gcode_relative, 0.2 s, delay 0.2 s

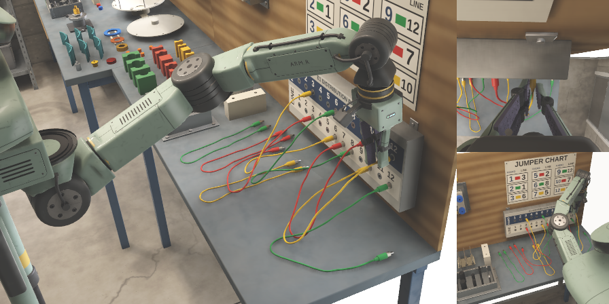R 801 -285 192, 13 -1 -99, -8 -100 0, 11. Base. Camera 177 -955 829, 34 75 -56, 88 -46 -9

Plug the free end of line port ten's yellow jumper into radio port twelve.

G91 G1 X-0.5 Y0.1 Z0.4 A0.0 B0.3 C-0.1 S0.0
M100 (base) -0.3 0.1 0.0
